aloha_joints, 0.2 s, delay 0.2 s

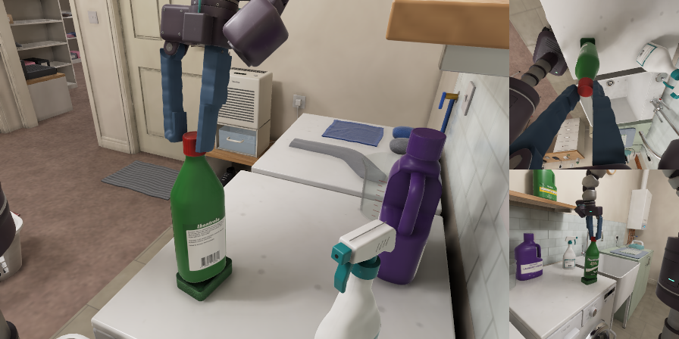R joints 32 15 -10 18 2 23 117, 503 -266 296, -18 -17 -97, 68 -73 0, 34. Torso joints 384. Camera 399 -722 500, 34 81 -47, 93 -37 3
[0.559, 0.253, -0.174, 0.315, 0.028, 0.403, 2.047, 0.29, 0.384]

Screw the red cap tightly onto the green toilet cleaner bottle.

[0.528, 0.274, -0.194, 0.257, 0.068, 0.472, 2.237, 0.00, 0.385]
